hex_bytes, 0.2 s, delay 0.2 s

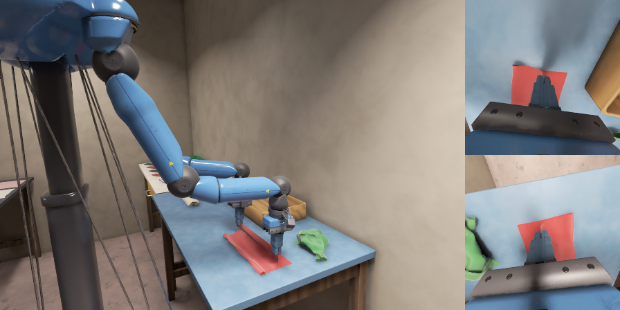R 131 482 831, -7 100 -3, -90 -8 -44, 2. L 10 481 1072, -7 100 -3, 90 8 44, 2. Base. Camera 541, -1 17 99, 100 4 0

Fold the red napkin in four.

8017F5814800800800F7D80180A80C800800800F7C800800800
